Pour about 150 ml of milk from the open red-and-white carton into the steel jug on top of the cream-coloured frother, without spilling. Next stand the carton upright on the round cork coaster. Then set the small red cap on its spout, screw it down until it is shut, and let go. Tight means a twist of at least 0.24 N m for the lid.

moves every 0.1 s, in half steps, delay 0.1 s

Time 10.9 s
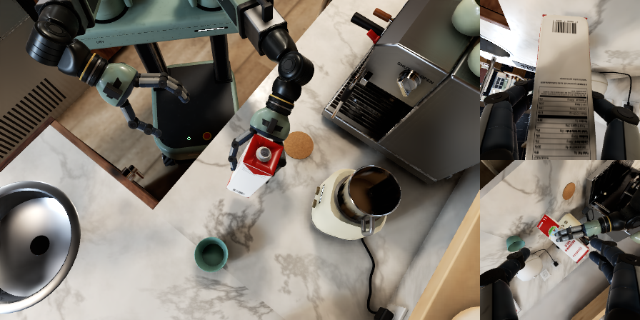C572 R457652326577558472563441550092t500444646i512554647m488554647e406627365 L503675300462550422592520467062t500542645i512463647m488463646e515648371

L550444444501454525500
L552442445501454525500
L552444445501454525500
L553446446501452525500
L552448448498452526500
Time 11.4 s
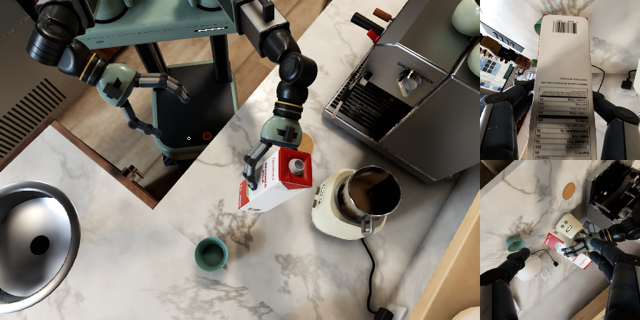C572 R457652326577558472563441550092t500444646i512554647m488554647e406627365 L513665289479546414593536497062t500542645i512463647m488463646e515642365

L554450449497454525500
L553452450496454527500
L553452450496454527500
L555452451496454527500
L557452452494454526500
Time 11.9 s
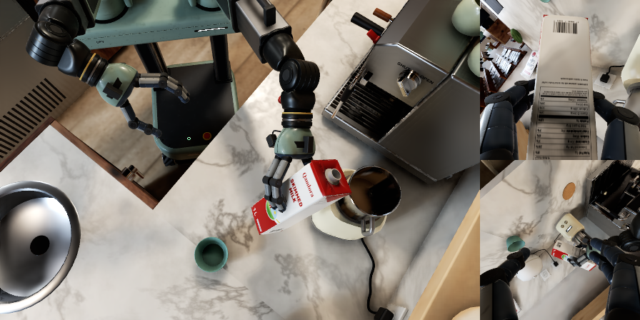C572 R457652326577558472563441550092t500444646i512554647m488554647e406627365 L524657279499543410582551524062t500543645i512464647m488464646e515637357

L561454452493454528500
L565458454493454528500
L571462455493454528500
L571468459491458527500t500470493i500522495m500521495
L550482467483468530500
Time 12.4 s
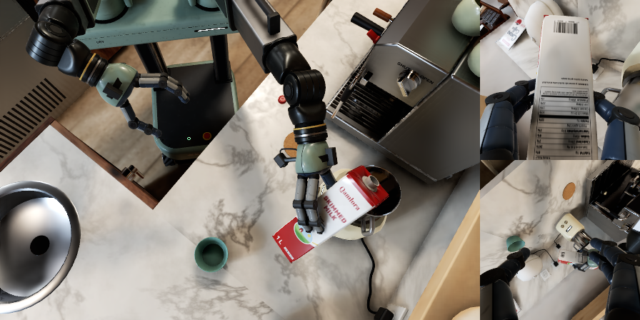C572 R457652326577558472563441550092t500444646i512554647m488554647e406627365 L537650269519542411562566544062t500543645i512464647m488464647e516631347

L521496475476482535500
L497508483472492535500
L486510488471496532500
L487508491476498526500
L489504495481500520500
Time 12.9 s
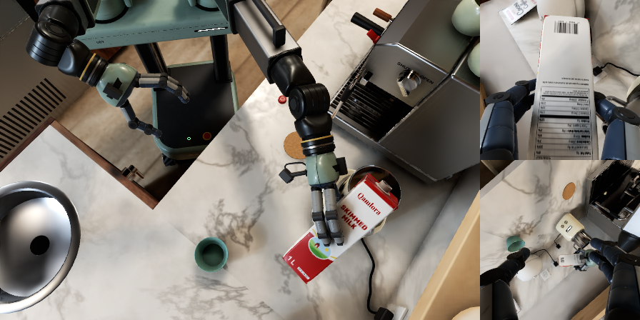C572 R457652326577558472563441550092t500444646i512554647m488554647e406627365 L541650264521533408541583538062t500544645i512465647m488465646e519635343

L492500498488500512500
hold
L496494503496500503500
hold
L499494502
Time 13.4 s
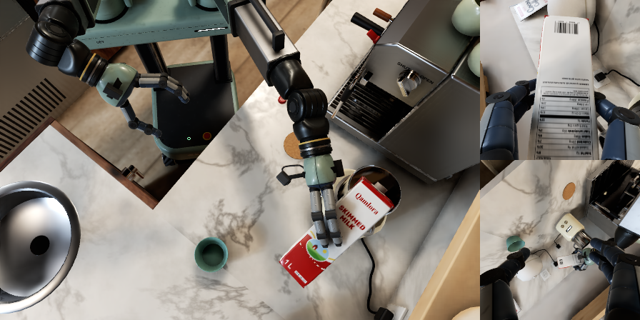C572 R457652326577558472563441550092t500444646i512554647m488554647e406627365 L539651263519528406535588533062t500544645i512465647m488465646e519639344

hold
L499494502496500503500
L495496502490500511500
L491498500481500520500
L489496499473500527500
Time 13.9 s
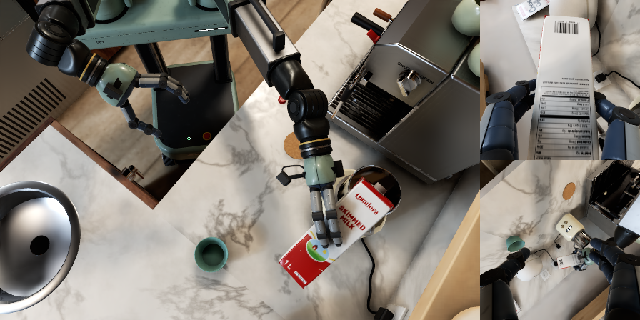C572 R457652326577558472563441550092t500444646i512554647m488554647e406627365 L539651263518526405533589531062t500544645i512465647m488465646e519639344

L490494497472500531500
L492486498472500531500
L496482500472500529500
L497478501476500526500
L497476501477500524500m500521495
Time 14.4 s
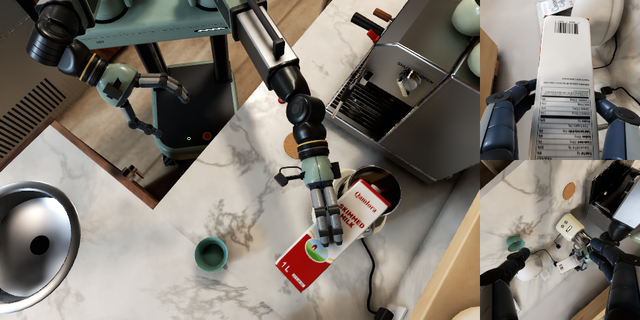C572 R457652326577558472563441550092t500444646i512554647m488554647e406627365 L538650262514512402515598514062t500545645i512465647m488465646e519645345

L497476501480500522500
L499478502482500518500
hold
hold
L499492502496500503500
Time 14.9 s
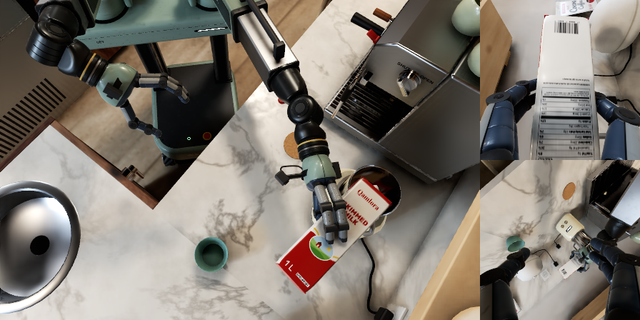C572 R457652326577558472563441550092t500444646i512554647m488554647e406627365 L538647262513502401503600503062t500545645i512466646m488466646e520648345

hold
hold
hold
hold
hold
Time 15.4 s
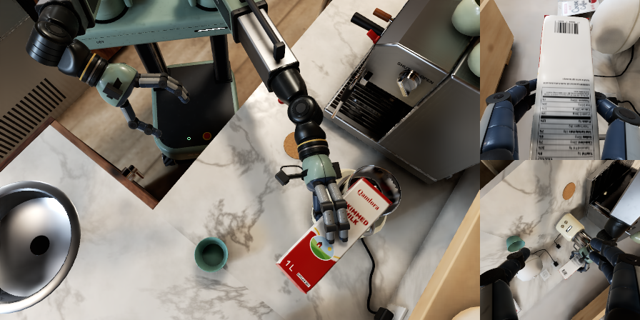C572 R457652326577558472563441550092t500444646i512554647m488554647e406627365 L538647262513501401502600502062t500545645i512466646m488466646e520648345

L499494502501500498500
hold
hold
hold
hold
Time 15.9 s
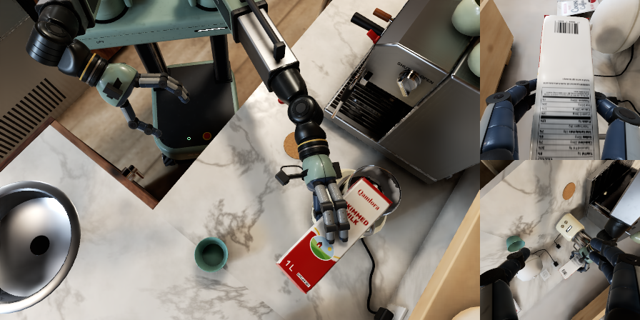C572 R457652326577558472563441550092t500444646i512554647m488554647e406627365 L538647262513502401502600502062t500545645i512466646m488466646e520648345

hold
hold
hold
hold
hold
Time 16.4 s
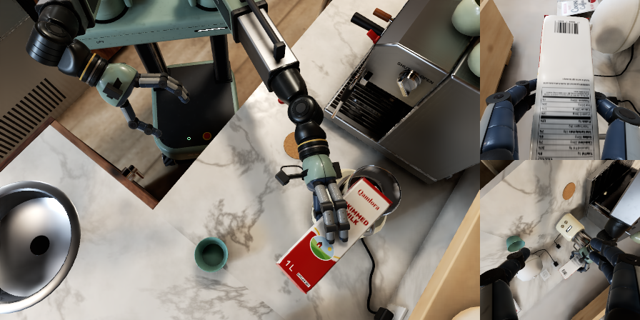C572 R457652326577558472563441550092t500444646i512554647m488554647e406627365 L538647262513502401502600502062t500545645i512466646m488466646e520648345

hold
hold
hold
hold
hold
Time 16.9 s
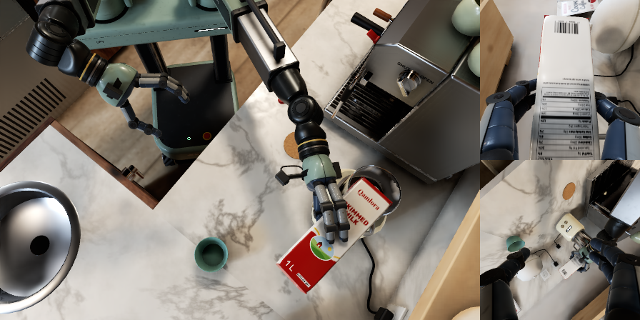C572 R457652326577558472563441550092t500444646i512554647m488554647e406627365 L538647262513502401502600502062t500545645i512466646m488466646e520648345

hold
hold
L498490504498500504500
L498488504495498506500
L498486504495498506500
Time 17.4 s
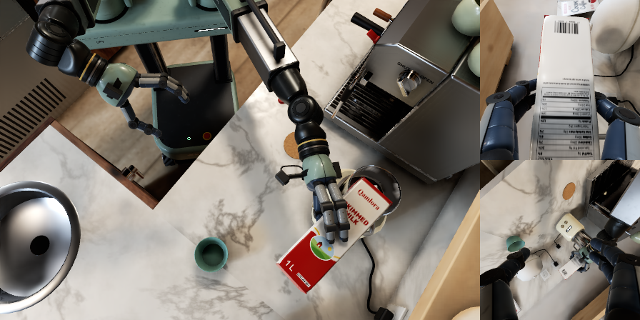C572 R457652326577558472563441550092t500444646i512554647m488554647e406627365 L538646262513501401501600502062t500545645i512466646m488466646e520648345

hold
hold
hold
hold
hold
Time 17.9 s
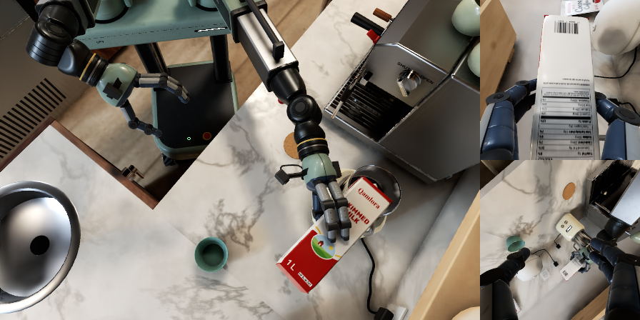C572 R457652326577558472563441550092t500444646i512554647m488554647e406627365 L538645262514500401499600500062t500545645i512466646m488466646e519648346

hold
hold
hold
hold
hold
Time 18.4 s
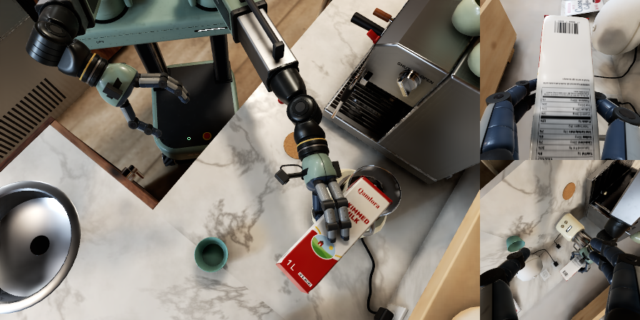C572 R457652326577558472563441550092t500444646i512554647m488554647e406627365 L538645262514500401499600500062t500545645i512466646m488466646e519648346

hold
hold
hold
hold
hold
